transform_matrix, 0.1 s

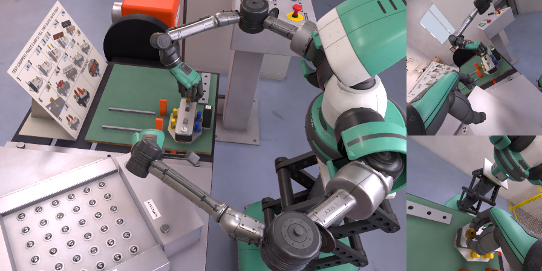R 487 -239 92, 1 0 -100, -93 36 -1, 24, tips 15 26 124, 24 65 125, 7 65 125, -10 40 66, -21 39 59. L 561 117 178, 1 -21 -98, -4 98 -21, 67, tips 15 -6 125, 24 -88 126, 6 -88 125, -10 -40 66, -21 -39 59. Base. Camera 480 752 951, -4 -68 -73, -100 -2 7
right matrix: -0.360 -0.933 0.011 0.487 -0.933 0.360 0.004 -0.239 -0.008 -0.009 -1.000 0.092; gripper: 0.024; thumb: 0.015 0.026 0.124; index: 0.024 0.065 0.125; middle: 0.007 0.065 0.125; ring: -0.010 0.040 0.066; little: -0.021 0.039 0.059
left matrix: -0.999 -0.043 0.013 0.561 -0.045 0.977 -0.209 0.117 -0.003 -0.210 -0.978 0.178; gripper: 0.067; thumb: 0.015 -0.006 0.125; index: 0.024 -0.088 0.126; middle: 0.006 -0.088 0.125; ring: -0.010 -0.040 0.066; little: -0.021 -0.039 0.059
base: 0.000 0.000 0.000

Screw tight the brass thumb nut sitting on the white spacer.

right matrix: -0.543 -0.840 0.005 0.487 -0.840 0.543 -0.005 -0.240 0.001 -0.006 -1.000 0.093; gripper: 0.023; thumb: 0.015 0.025 0.124; index: 0.024 0.062 0.125; middle: 0.007 0.060 0.125; little: -0.021 0.039 0.060
left matrix: -0.999 -0.043 0.013 0.560 -0.045 0.977 -0.210 0.117 -0.003 -0.210 -0.978 0.178; gripper: 0.068; ring: -0.010 -0.040 0.065
